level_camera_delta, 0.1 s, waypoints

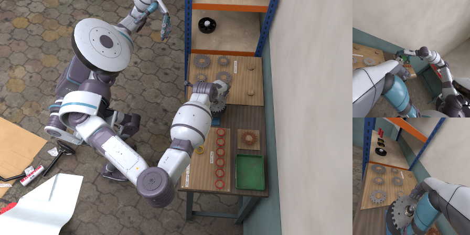R 155 1376 844, 0 100 0, 70 0 72, 87, tips 21 6 154, 33 111 155, 8 116 155. L -149 1190 1128, -52 32 -80, -86 -20 48, 119, tips 21 14 152, 30 -130 154, 6 -130 154. Base. Camera 2341, -2 88 48, 100 2 0

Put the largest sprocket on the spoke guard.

R500504500500501500485t501528498i499489500m500485499 L500500500500500500500t500500500i500500500m500500500 B500500500
